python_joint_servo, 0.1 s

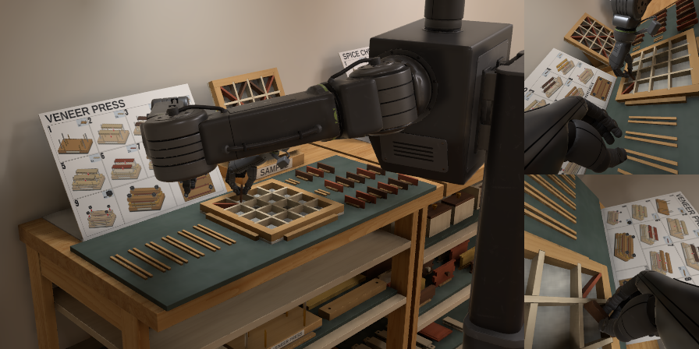R joints 38 39 -57 99 25 -56 20, 559 -154 56, 18 -19 -97, 85 53 5, 2, tips 12 32 105, 18 47 105, 3 47 104, -8 33 56, -18 33 51. L joints 77 48 -89 103 84 -47 -7, 519 109 164, 0 0 -100, -49 87 0, 13, tips 13 -27 105, 20 -52 106, 5 -52 105, -8 -34 56, -18 -33 50. Torso joints 830. Base. Camera -320 1216 705, 48 -80 -35, -86 -51 0
right.servo_j([0.662, 0.686, -1.000, 1.736, 0.441, -0.984, 0.343])
right.gripper.move(0.002)
right.move_thumb(0.012, 0.032, 0.105)
right.move_index(0.018, 0.047, 0.105)
right.move_middle(0.003, 0.047, 0.104)
right.move_ring(-0.008, 0.033, 0.056)
right.move_little(-0.018, 0.033, 0.051)
left.servo_j([1.339, 0.842, -1.547, 1.796, 1.457, -0.817, -0.124])
left.gripper.move(0.013)
left.move_thumb(0.013, -0.027, 0.105)
left.move_index(0.020, -0.052, 0.106)
left.move_middle(0.005, -0.052, 0.105)
left.move_ring(-0.008, -0.034, 0.056)
left.move_little(-0.018, -0.033, 0.050)
torso.move(0.830)
base.move(0.000, 0.000, 0.000)

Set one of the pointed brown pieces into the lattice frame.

right.servo_j([0.654, 0.681, -1.003, 1.730, 0.430, -0.978, 0.346])
right.gripper.move(0.000)
right.move_thumb(0.013, 0.041, 0.102)
right.move_index(0.017, 0.042, 0.103)
right.move_middle(0.004, 0.043, 0.102)
right.move_ring(-0.009, 0.033, 0.056)
left.move_ring(-0.008, -0.034, 0.055)
